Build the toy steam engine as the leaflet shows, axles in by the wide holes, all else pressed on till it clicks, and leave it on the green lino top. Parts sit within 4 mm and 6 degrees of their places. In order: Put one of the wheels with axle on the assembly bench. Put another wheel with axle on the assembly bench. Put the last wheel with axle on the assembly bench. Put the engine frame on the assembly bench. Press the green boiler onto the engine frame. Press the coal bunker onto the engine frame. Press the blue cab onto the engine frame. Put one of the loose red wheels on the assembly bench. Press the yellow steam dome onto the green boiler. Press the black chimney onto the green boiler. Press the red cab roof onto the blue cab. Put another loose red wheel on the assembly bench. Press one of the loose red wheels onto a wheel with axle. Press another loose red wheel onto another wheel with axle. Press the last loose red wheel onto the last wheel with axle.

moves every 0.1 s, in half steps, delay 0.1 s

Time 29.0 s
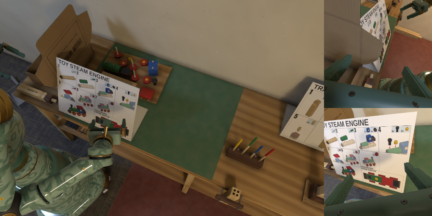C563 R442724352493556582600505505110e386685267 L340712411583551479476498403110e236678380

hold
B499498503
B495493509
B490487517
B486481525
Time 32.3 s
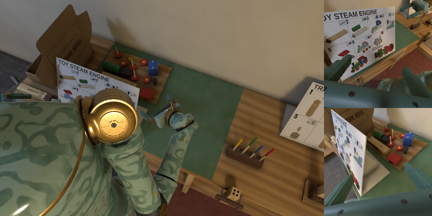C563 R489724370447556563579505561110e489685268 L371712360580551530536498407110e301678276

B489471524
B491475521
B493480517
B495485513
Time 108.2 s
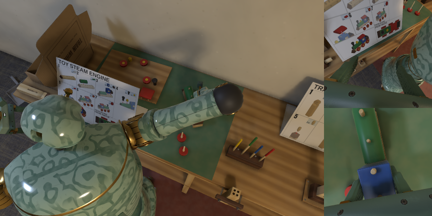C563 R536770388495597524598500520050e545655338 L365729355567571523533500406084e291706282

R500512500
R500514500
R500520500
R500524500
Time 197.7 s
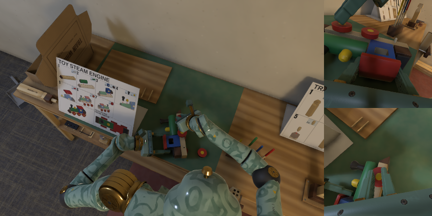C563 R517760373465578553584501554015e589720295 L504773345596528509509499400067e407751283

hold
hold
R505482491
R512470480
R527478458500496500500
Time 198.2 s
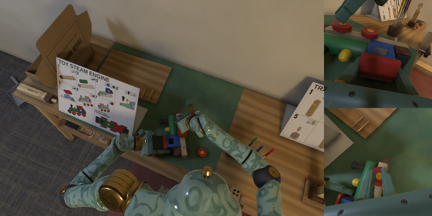C563 R517759372466578553584501554015e590719295 L504773345596528509509499400067e407750283

R543494440500494500500
R552506429500492500500
R555514423500492500540
R557518421498492500540
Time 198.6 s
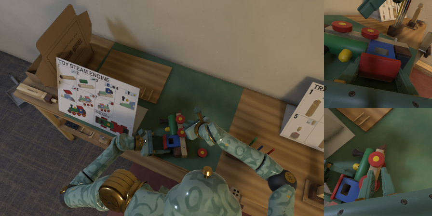C563 R525756361464577552582500557015e603719290 L504773345596528509509499400067e407750283

R557516419498490498532
R557516421498490498500
R557518423498492500500
R552518427498492500500
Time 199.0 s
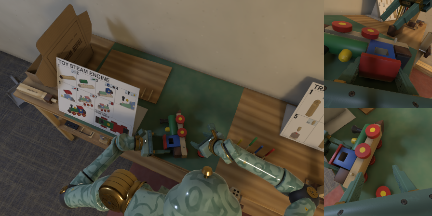C563 R536759346461578550579500562062e620722277 L504773345596528509509499400067e407750283

R543520436498492500500
R528524460
R514526480500498500500
R505518493
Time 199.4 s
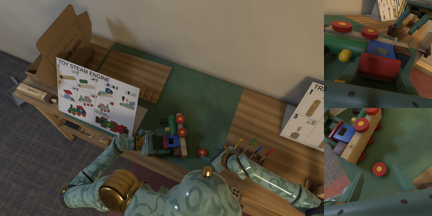C563 R547764331458578547576501566062e630724265 L504773345596528509510499400067e407750283

hold
hold
hold
R493514507
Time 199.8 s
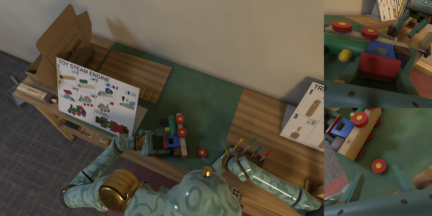C563 R548766330458578547575500566062e630725263 L504773345596528509509499400067e407750283

R484532516
R479544523
R477548525
R480540520500498500500
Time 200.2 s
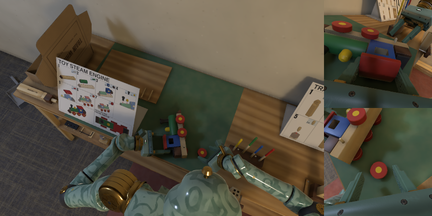C563 R544774334458578547575501566062e627729265 L504773345596528509509499400067e407750283

R488528514
R495514507
hold
hold
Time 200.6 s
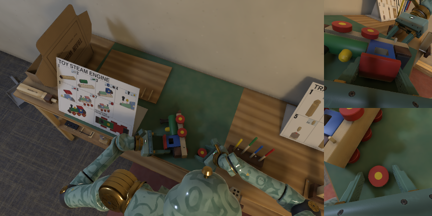C563 R542779337458578546575501567062e623733268 L504773345596528509509499400067e407750283

R500498498500502500460
R500498498500500500460
R500500500500500500460
hold
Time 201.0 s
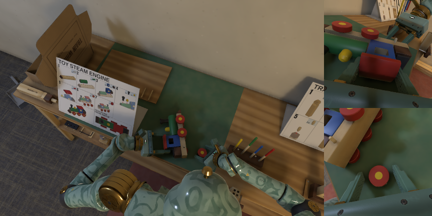C563 R542779336458578546575501566062e623733268 L504773345596528509510499400067e407750283

hold
hold
R500498498500500500460
R500498498500500500490
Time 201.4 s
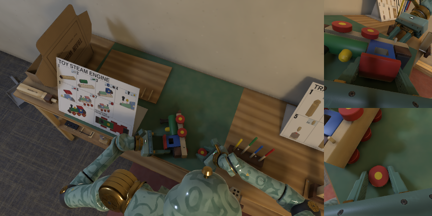C563 R542780336458578546575501566043e623733268 L504773345596528509509499400067e407750283

R500498500500500500490
R500498500500500500490
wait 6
R500482498500498500500
R496462498500496500500
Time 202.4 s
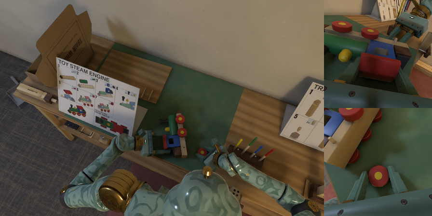C563 R542779336458578546575501566043e623733268 L504773345596528509509499400067e407750283

R480446500500492500500
R460438501500486500500
R440438503500478498500
R428442507500472500500
